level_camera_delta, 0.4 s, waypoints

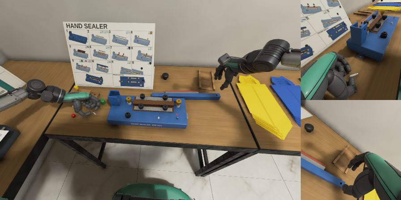R 297 387 399, -1 100 0, 5 0 100, 46, tips 15 17 124, 24 77 125, 7 78 125, -10 40 66, -22 40 59. L -264 490 311, 37 87 -34, -67 0 -74, 7, tips 17 -31 106, 18 -63 107, 6 -44 75, -10 -40 66, -21 -39 60. Base. Head 4 43. Camera 495, -1 79 62, 100 1 0

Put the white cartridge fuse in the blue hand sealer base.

R500500500500500500501t500500500i500500500m500499500r500500500l500500500 L500508500500500500496t500496500i500503500m500500500r500500500l501500500
